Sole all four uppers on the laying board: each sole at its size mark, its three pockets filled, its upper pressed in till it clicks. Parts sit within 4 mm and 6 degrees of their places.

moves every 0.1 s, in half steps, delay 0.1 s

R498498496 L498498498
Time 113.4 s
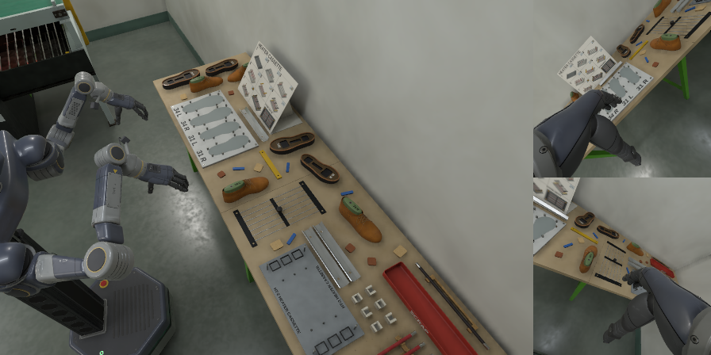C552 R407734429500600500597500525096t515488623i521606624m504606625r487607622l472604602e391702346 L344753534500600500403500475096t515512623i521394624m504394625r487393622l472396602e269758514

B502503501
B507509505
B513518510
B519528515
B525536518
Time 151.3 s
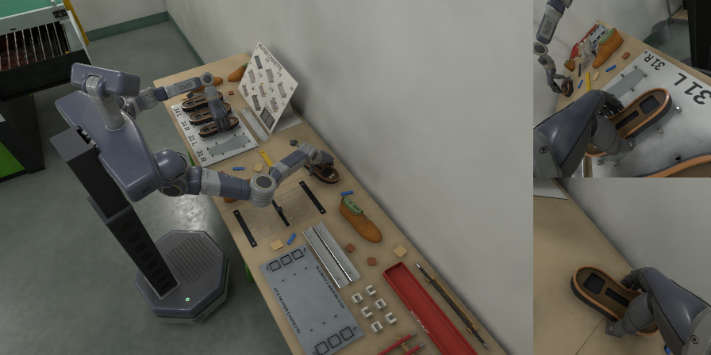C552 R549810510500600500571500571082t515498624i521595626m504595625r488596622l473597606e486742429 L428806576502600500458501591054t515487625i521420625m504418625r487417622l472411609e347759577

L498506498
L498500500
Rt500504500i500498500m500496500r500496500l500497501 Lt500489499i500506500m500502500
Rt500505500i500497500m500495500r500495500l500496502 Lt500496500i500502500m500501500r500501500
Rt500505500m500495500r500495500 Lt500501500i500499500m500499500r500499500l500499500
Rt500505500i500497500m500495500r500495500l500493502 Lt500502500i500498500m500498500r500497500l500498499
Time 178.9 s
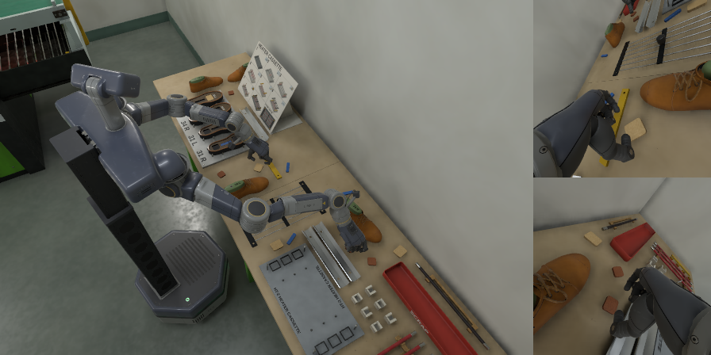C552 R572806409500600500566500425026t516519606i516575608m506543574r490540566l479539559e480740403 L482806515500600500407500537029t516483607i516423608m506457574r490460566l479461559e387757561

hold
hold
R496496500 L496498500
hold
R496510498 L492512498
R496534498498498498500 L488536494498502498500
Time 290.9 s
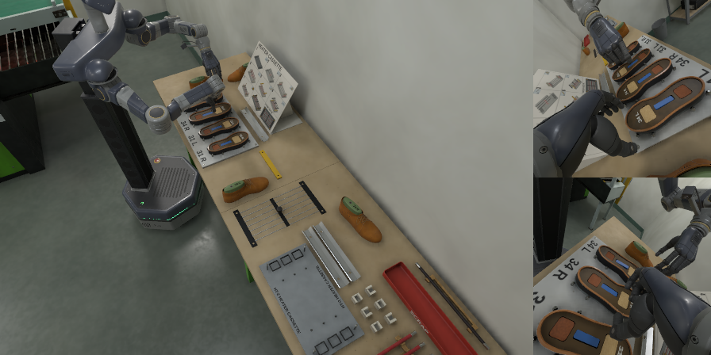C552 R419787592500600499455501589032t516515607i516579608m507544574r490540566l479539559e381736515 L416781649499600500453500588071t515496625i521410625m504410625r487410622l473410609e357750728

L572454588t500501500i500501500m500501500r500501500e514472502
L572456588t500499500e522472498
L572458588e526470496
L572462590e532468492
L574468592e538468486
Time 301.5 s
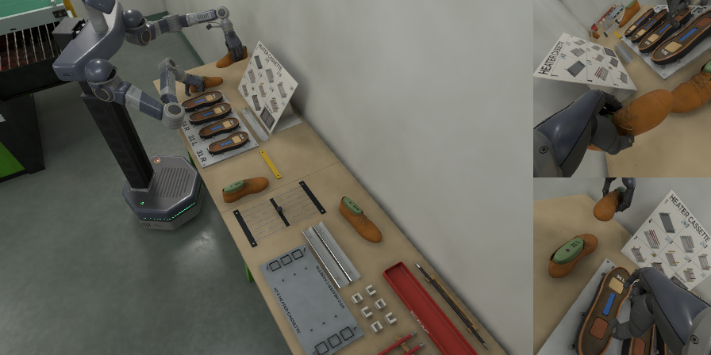C552 R396792628500600499588500547043t515507618i515586619m507544574r490540566l479539559e388753539 L440787700500600500454500589040t516481624i521426625m504426625r488426621l472413610e356749729

hold
hold
B502494504
B505484510
B509473518
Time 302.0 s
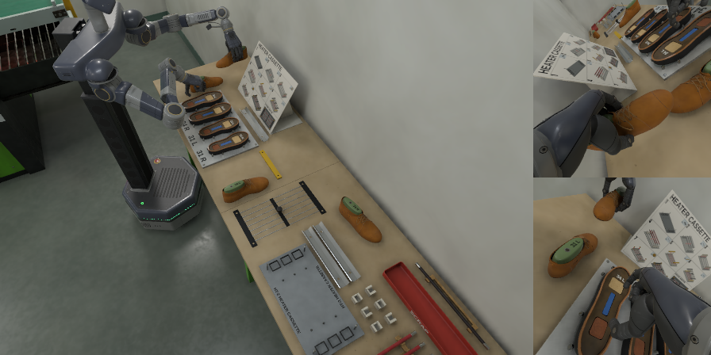C552 R396792627500600499588500547043t515507618i515586619m507544574r490540566l479539559e389753538 L440787700500600500453500588040t516481624i521426625m504426625r488426621l472413610e356749729

B512463524
B516453530
Lt499468490m501510497 B518446534
B520442537
B521440539
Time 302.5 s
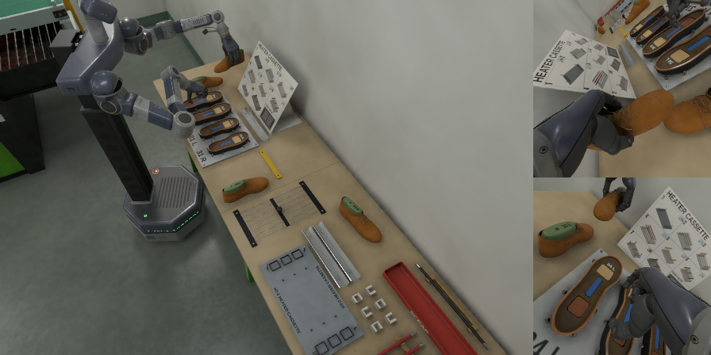C552 R401792612500600500583500556043t515507618i515586619m507544574r490540566l479539559e401753524 L437787689500600500444500583040t515481624i521426625m504426625r488426621l472413610e351749711

B522439540
B521441539
B520444537
B517449533
B515456529
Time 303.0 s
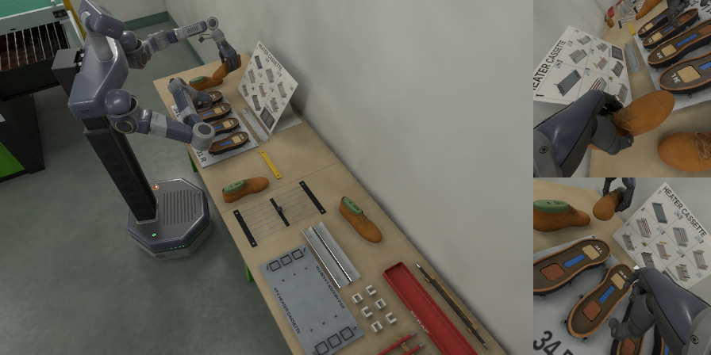C552 R410792593500600500573500568043t515507618i515586619m507544574r490540566l479539559e423753507 L434787675500600500432500574040t514481624i521426625m504426625r488426621l472413610e346749684

B511465523
B508476516
B504487509
B501494504
B500490506
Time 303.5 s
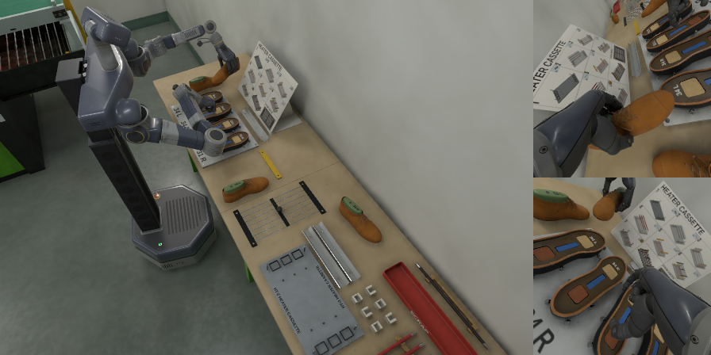C552 R415792585500600500569500573043t515507618i515586619m507544574r490540566l479539559e436753500 L434787668500600500428499569040t514481624i521426625m504426625r488426621l472413610e344749670

B500479513
B500467521
B500456526
B500447531
Lt501467490r500505499 B500441536
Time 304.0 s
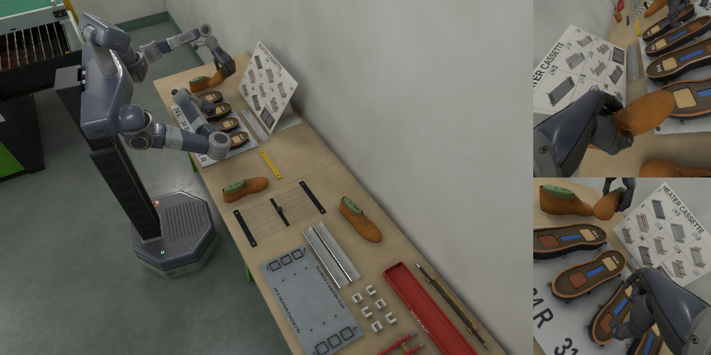C552 R416792576500600499564500577043t515507618i515586619m507544574r490540566l479539559e442753492 L429787660500600500423500564040t514481624i521426625m504426625r488426621l472413610e340749657

B501437539
B501436540
B501437540
B501439538
B500444535
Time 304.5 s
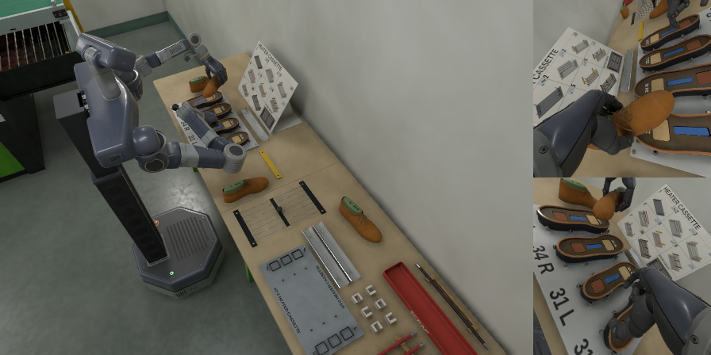C552 R420792555500600500551500586043t515507618i515586619m507544574r490540566l479539559e457753476 L420787640500600500414500552040t514481624i521426625m504426625r487426621l472413610e333749624

B500451530
B500460524
B500471518
B500482512
B500492505
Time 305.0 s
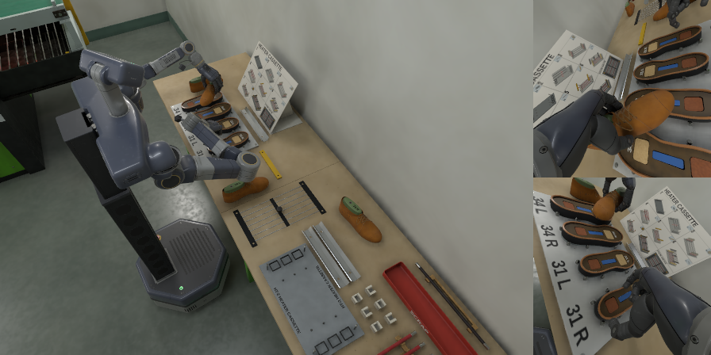C552 R425792541500600500543500590043t515507618i515586619m507544574r490540566l479539559e471753466 L417787625500600500410499543040t514481624i521426625m504426625r487426621l472413610e332749600

B498491506
B494480513
R498498494502500500500 B491465522
B489453529
R506496484 B488445534
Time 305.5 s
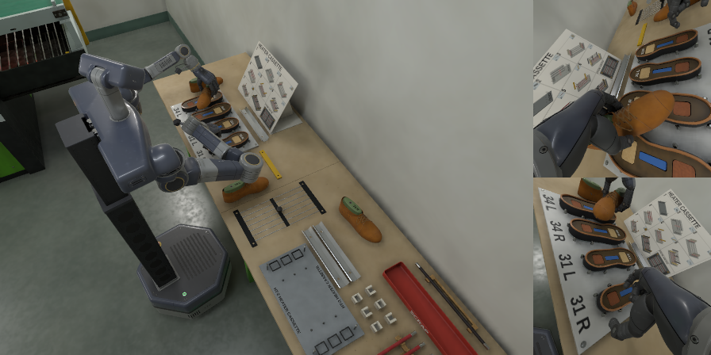C552 R424792535501600500538500592043t515507618i515586619m507544574r490540566l479539559e475753461 L412788619500600499408500538040t514481624i521426625m504426625r487426621l472413610e329749589

B487442537
Lt502467490 B487443536
B488447534
B490455529
B492465522
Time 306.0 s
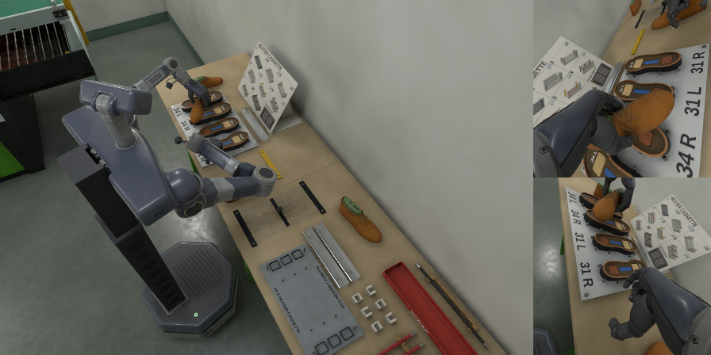C552 R428792513500600500525500597043t515507618i515586619m507544574r490540566l479539559e487753448 L405787594500600500403500526040t515481624i521426625m504426625r487426621l472413610e326749555

B495478514
B498491507
B496492506
B491482513
B485468522
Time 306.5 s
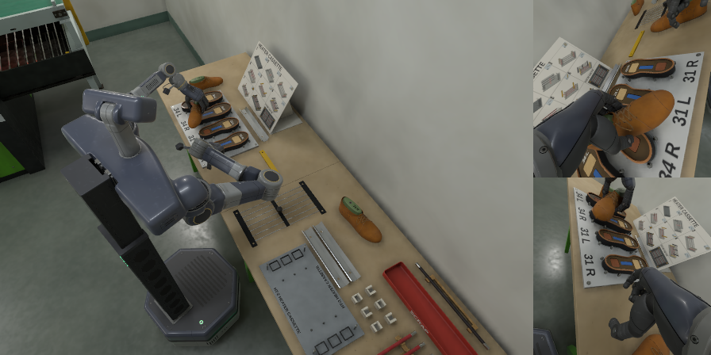C552 R429792507500600500521500598043t515507618i515586619m507544574r490540566l479539559e492753443 L402788588500600500402500521040t515481624i521426625m504426625r487426621l472413610e326749542

B480457529
B476449534
B475446537
B475447537
B477451534
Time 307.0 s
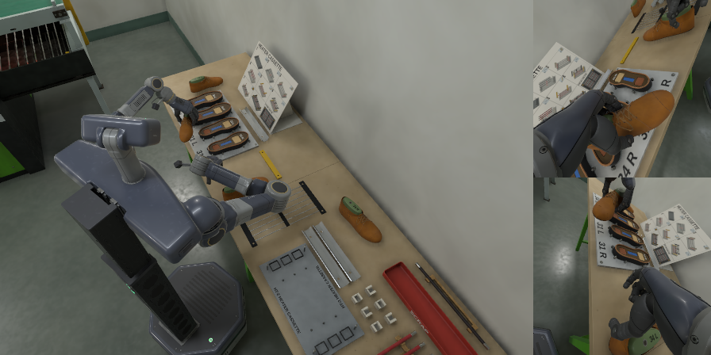C552 R430792484500600501509499600043t515507618i515586619m507544574r490540566l479539559e499753431 L393786561500600500400499509040t515481624i521426625m504426625r487426621l472413610e322749511

B481458530
B485468523
B491480514
hold
hold
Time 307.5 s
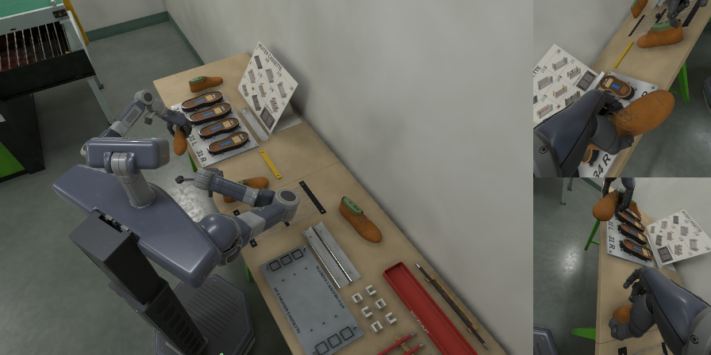C552 R432792470500600501500499600043t515507618i515586619m507544574r490540566l479539559e506753422 L389786543500600500400500501040t515481624i521426625m504426625r487426621l472413610e323749484

hold
hold
hold
hold
hold
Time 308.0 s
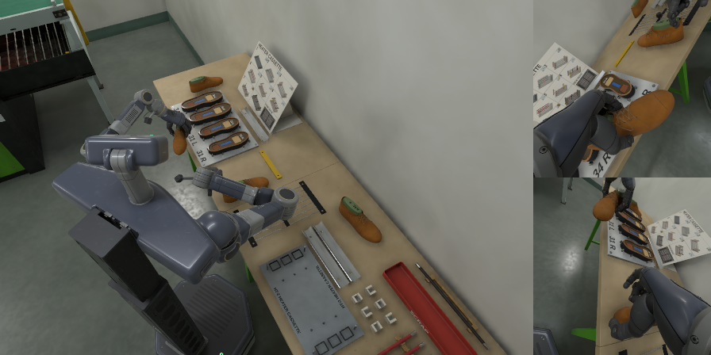C552 R431792471500600500500500600043t515507618i515586619m507544574r490540566l479539559e506753422 L388787544500600500400500501040t515481624i521426625m504426625r487426621l472413610e323749484

hold
hold
hold
L514496496500486500500
L528496498500470500500
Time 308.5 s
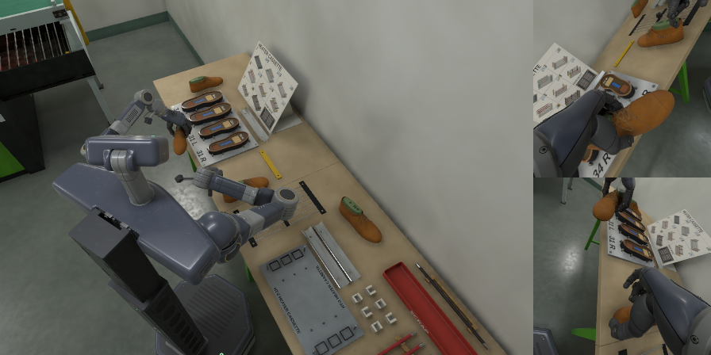C552 R431792471500600500500500600043t515507618i515586619m507544574r490540566l479539559e506753422 L389787545500600500400500499040t515481624i521426625m504426625r487426621l472413610e323749484

L540500500502458500500
L548500500502448500500
L554500500500442500500e498496500
L554500500500440498500e504488508
L554500502502440498500e512488514
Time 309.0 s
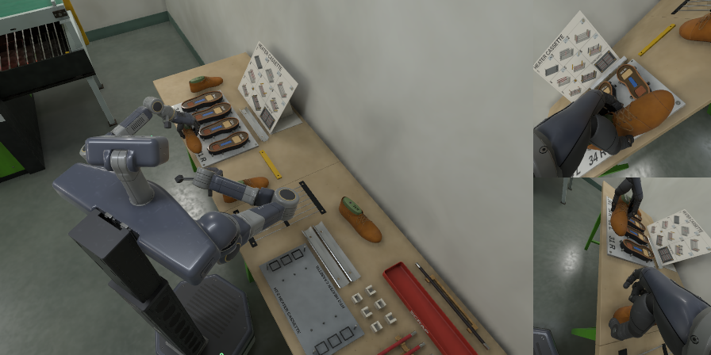C552 R431792471500600500500500600043t515507618i515586619m507544574r490540566l479539559e506753422 L401788545499600499411499455040t515481624i521426625m504426625r487426621l472413610e322750482

L556500502502440498500e524488524
L556500500500440500500
L554502500500440500500
L554502502502440498500
L554502502502440498500
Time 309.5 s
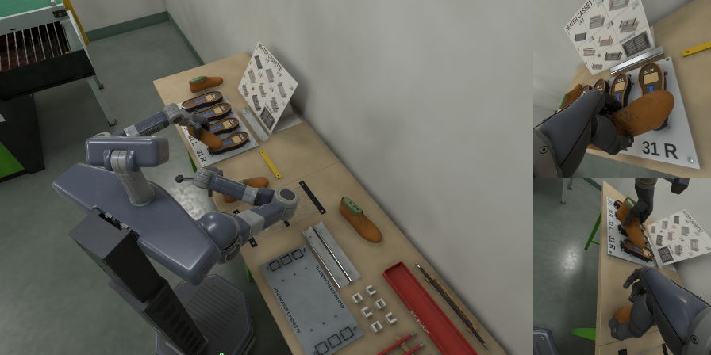C552 R432792471500600500500500600043t515507618i515586619m507544574r490540566l479539559e506753422 L415790546500600500448500415040t515481624i521426625m504426625r487426621l472413610e329747489

L554500502500440500500e582494540
L554500502500438500500e590490538
L554502502502438500500e598494532
L554504500502440500500e604498524
L552504500500442500500e606496516
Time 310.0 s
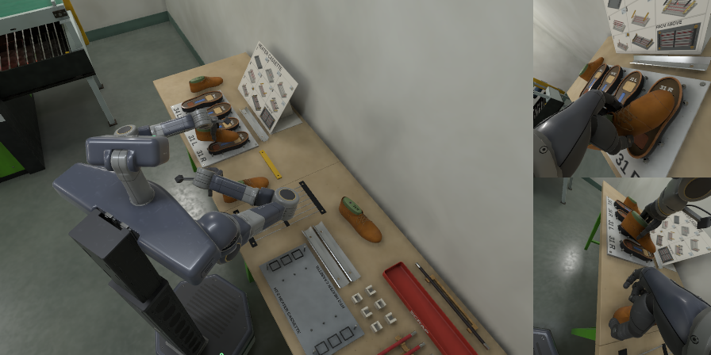C552 R432792471500600500500500600043t515507618i515586619m507544574r490540566l479539559e506753422 L430791548500600500502500400040t515481624i521426625m504426625r487426621l472413610e352747498

L550506500500446500500e604494508
L538512500502458500500e582500500
L524516498502472500500e558504496
L510510498500486500500e528504496
Le514498500
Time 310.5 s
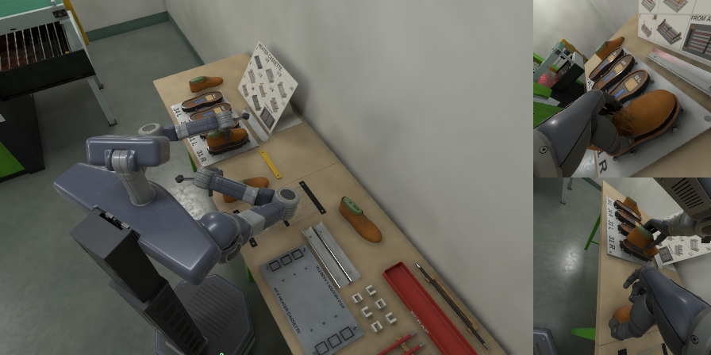C552 R432792471500600500500500600043t515507618i515586619m507544574r490540566l479539559e506753422 L441795548500600501540501409041t515482624i521426625m504426625r487426621l472413610e375747500

hold
hold
L500506498502498500500
L502516498502496498500t502464489m500509498r500504500
L502516498
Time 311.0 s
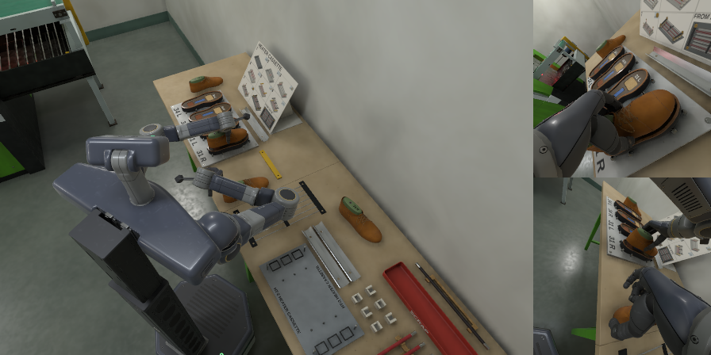C552 R432792471500600500500500600043t515507618i515586619m507544574r490540566l479539559e506753422 L441797549500600501542501409043t515484625i521426625m504426625r487426621l472413610e376747500

L500510498
L500508496
L500508496
hold
hold
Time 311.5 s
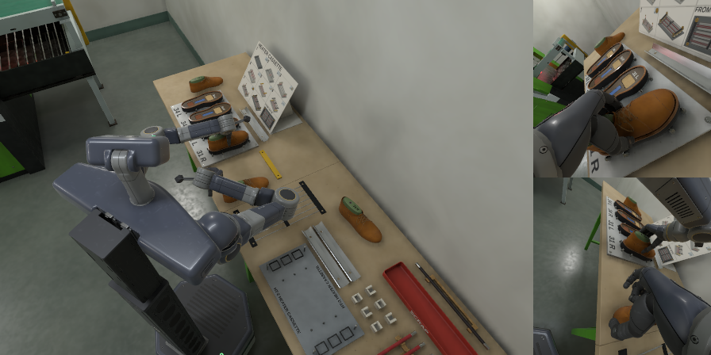C552 R432792471500600500500500600043t515507618i515586619m507544574r490540566l479539559e506753422 L441800549501600501543501410043t515483625i521425625m504425626r487425622l472413610e376749499

hold
L500510496
L500518496
L500526496
L500534498
L500534498t503464489i500520495m500511497r501506499
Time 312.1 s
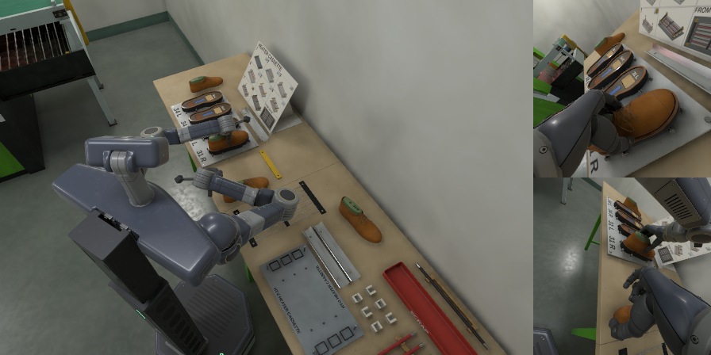C552 R431792471500600500500500600043t515507618i515586619m507544574r490540566l479539559e506753422 L441801549501600502543501410043t515483624i521425625m504425626r487425622l472413610e377750499

hold
hold
L498530496
L498514496
L500498496
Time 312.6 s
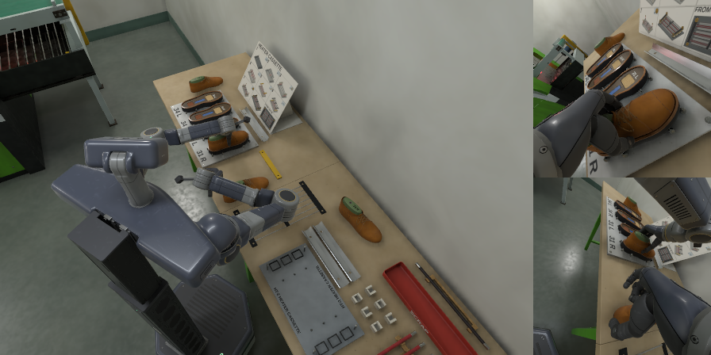C552 R432792471500600500500500600043t515507618i515586619m507544574r490540566l479539559e506753422 L441801549501600502542501409043t515484624i521425625m504426625r488425622l472413610e377750499

L500484496e500486504
L500472494
L498472496
L498482494
hold
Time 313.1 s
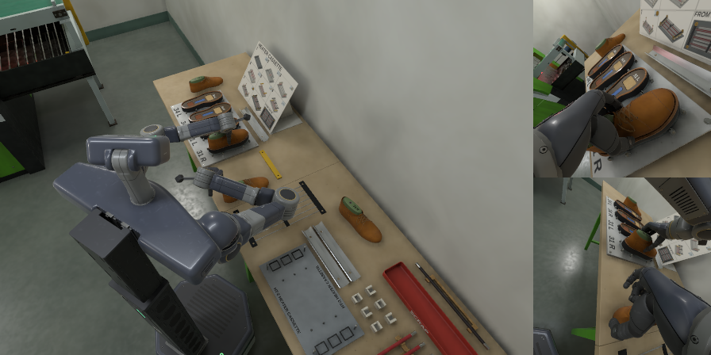C552 R432792471500600500500500600043t515507618i515586619m507544574r490540566l479539559e506753422 L441798549501600501542501409043t516484624i521425625m504426625r488426622l472413610e376748500

hold
hold
hold
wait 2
L498502496
L496510496500502500500
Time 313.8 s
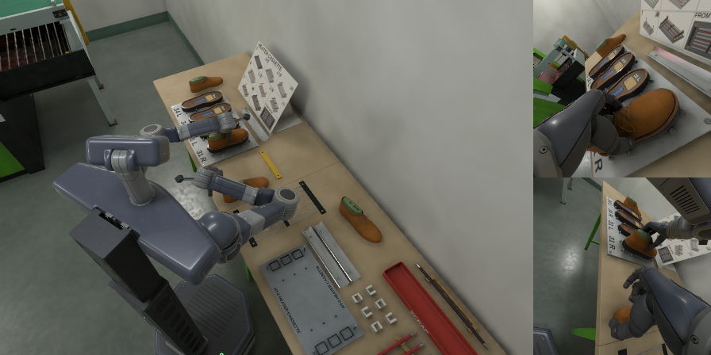C552 R432792471500600500500500600043t515507618i515586619m507544574r490540566l479539559e506753422 L441797549501600501543501409043t516484624i521425625m504426625r488426622l472413610e376748500

L496512498
L498512498t501472493i500515497m500508498r500504499
Lt500490499i500505499m500503499r500501500
L500498496t500501500i500499500m500499500r500499500
Lt500502500i500498500m500498500r500498500l500498499
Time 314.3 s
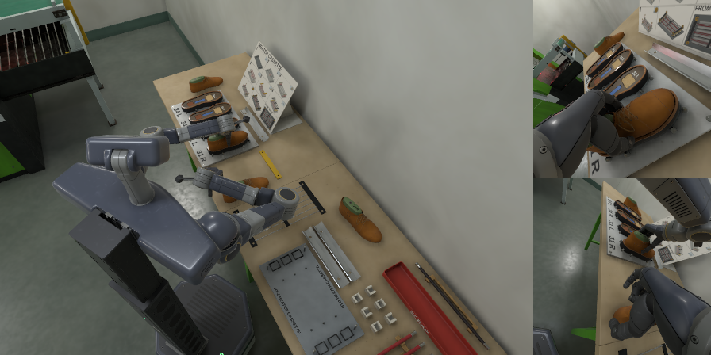C552 R432792471500600500500500600043t515507618i515586619m507544574r490540566l479539559e506753422 L440801549501600501542501409044t516484624i521425625m504425626r488425622l472413610e376749499

Lt500503500i500497500m500497500r500497500l500496499
Lt500504500i500496500m500496500r500496500l500495498
Lt500506500i500493500m500493500r500492500l499492497
Lt500503500i500496500
Lr500496499l500496499
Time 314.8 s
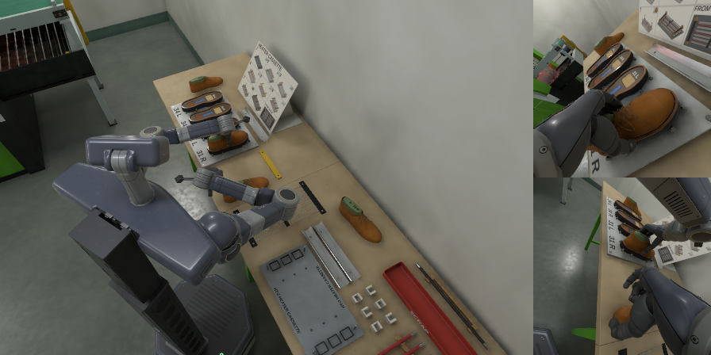C552 R432792471500600500500500600043t515507618i515586619m507544574r490540566l479539559e506753422 L440801548501600501542501409056t516490624i521419625m504420626r488419622l473410609e376749499

Lt499499500l500499500
Ll500502501
Ll500504501
Ll500504501
Ll499501500
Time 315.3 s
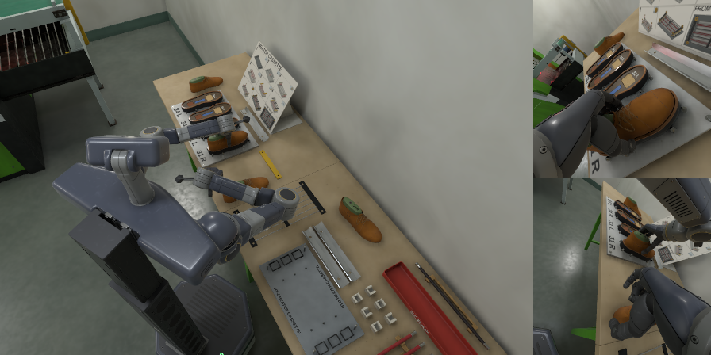C552 R432792471500600500500500600043t515507618i515586619m507544574r490540566l479539559e506753422 L440801549501600501542501409059t515490624i521417625m504416626r488416621l473411609e376749499

Ll500502500
Ri500501501 Ll500502500
Rt500498502i501503503m499500505r500500501
Rt501493504i502509505m499501521r500498512l500499504
Rt501487505i505515505m498522542r498508537l501500525
Rt501485503i505512503m498555543r497540553l497523546
Rt501489501i504506500m499553527r497566539l492558539
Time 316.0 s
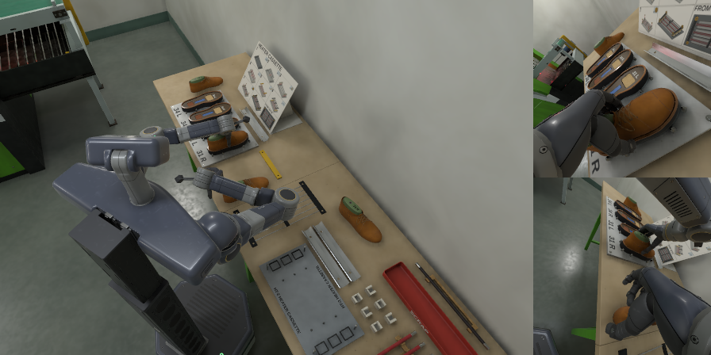C552 R432792471500600500500500600067t516496623i518601625m505555609r490541594l480537577e506753422 L440801549501600501542501409059t515490624i521417625m504416626r488416621l472414609e376749499

Rt499494499i502503499m500535508r499550516l492559516
Rm500517500r501524500l496540495
Rm500508499r500511498l500514495
Rr500508499l501506497
hold
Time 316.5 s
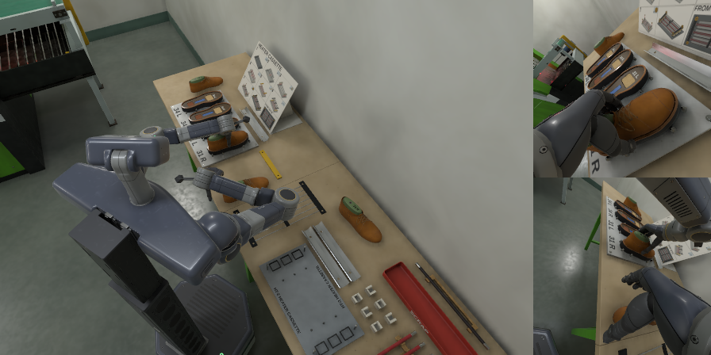C552 R432792471500600500500500600096t515488623i521602625m504606625r487604622l472602604e506753422 L440801549501600501542501409059t515490624i521417625m504416626r488416621l472414609e376749499

R502498498t500507501i500499500m500497500r500498500l501500500 Lt500502500i500497500m500498500r500498500l500498500
R514486494500502500500t500515501i500491500m500489500r500488500l500493504 L500478498t500507500i500492500m500493500r500493500l501496499
R534470490500506500500t500509501i500491500m500488500l500491504 L500450498500502500500i500493500
R568470484500512500500t500506500i500493499m500489500r500490500l500491504 L502420490500510500500e492460512
R598478478500518500500t500503500i500499499m500495500r500496500l500499501 L506402478500522500500l500499500
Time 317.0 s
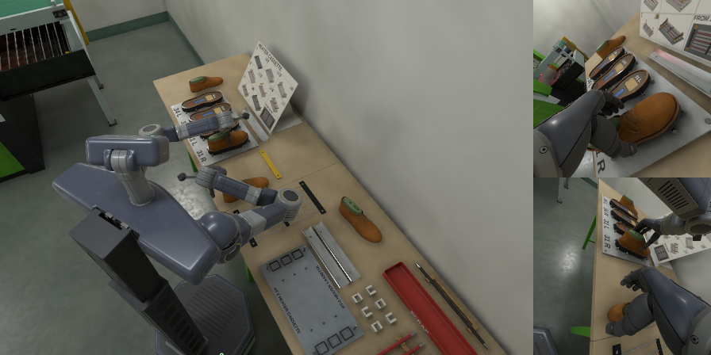C552 R437788470500600500504500600079t515499624i521592626m504595625r487595622l472596607e509752420 L440794549501600501540501408071t515496624i521410625m503410626r488409621l473410608e375747500

R614486474500520500500t500505500i500501500m500499500r500497500l500498501e566496408 L510418464500540500500
R616492474500520500500t500507500i500499500m500499500e560496398 L514450454500554500500
R616494474500520500500t500501500i500499500e548498394 L514474450500560500500l500499500
R614496474500520500500e538500392 L514488450500562500500
R616498476500520498500e528498394 L514496450498562502500l499498500
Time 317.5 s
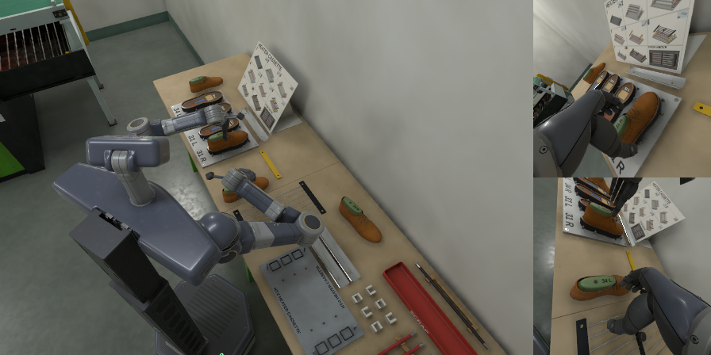C552 R468785464499600500522500597071t515505624i521591626m504591625r487592622l473591609e524752396 L444778538501600501497501400073t515497624i521409625m504409626r488409621l473408608e366740502

R618498476500520498500e518498398 L514500450498562502500
R618498476500522500500t500499500e508498404 L514502450500562500500l500499500
R616498476500522500500e502498414 L514504450500562498500
R616498476500520500500e496498424 L514506450500562500500
R616498474500520500500e494494432 L514506452500562500500
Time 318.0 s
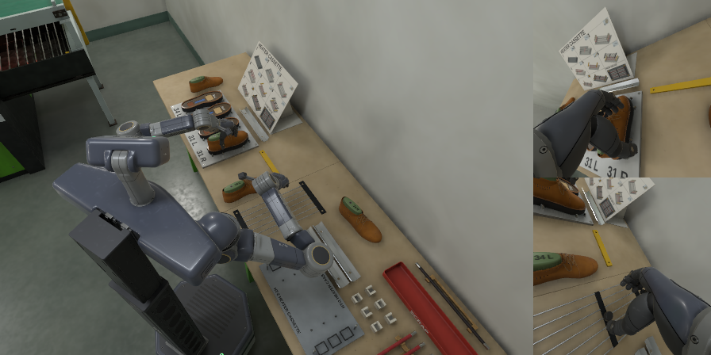C552 R500785457500600500541500591073t515503624i521591626m504591625r487592622l473591609e528751368 L448779525501600500442501419073t515497624i521409625m504409626r488409621l473407608e355743500

R618498474500522498500 L514506452500562500500
R616500476500522498500 L514508452500562500500
R616500476500520500500 L514508450500562500500
R616500476500520500500e496492474 L514510452500562500500e502508498
R616500476500520498500e498490482 L514510452500562500500
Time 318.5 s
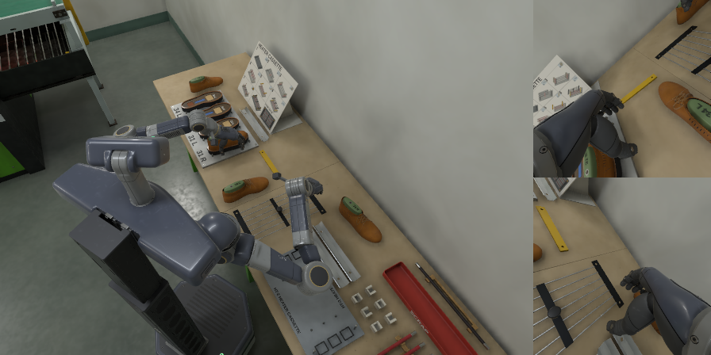C552 R533785451499600500558500581073t515503624i521591626m504591625r487592622l473591609e526751353 L452781511501600500406500465073t515497624i521409625m504409626r488409621l473407608e351747498

R616498476500522498500e500490490 L512510450500562500500
R614500476500522500500e502492496 L514510450500562500500
R614502474500520500500e506488506 L514510450500562500500
R612502476500520498500 L512512452500564500500
R610504478500520498500 L514512452500564500500
